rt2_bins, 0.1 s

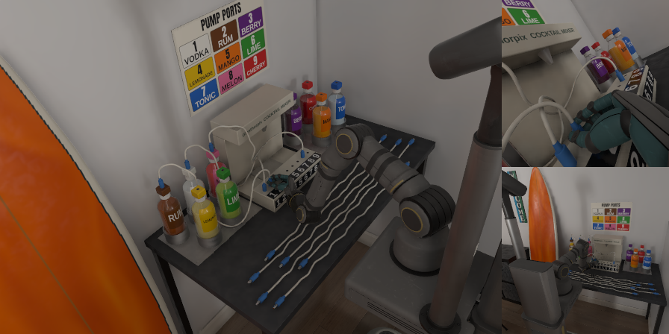R 620 -66 80, 97 20 -14, 21 -98 5, 7, tips 17 29 105, 23 47 106, 4 50 106. Base. Camera -172 797 1072, 56 -55 -62, -75 -65 -11

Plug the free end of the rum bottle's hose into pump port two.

0 128 128 128 128 128 128 255 128 126 129 128 130 129 128 129 128 128 128 128
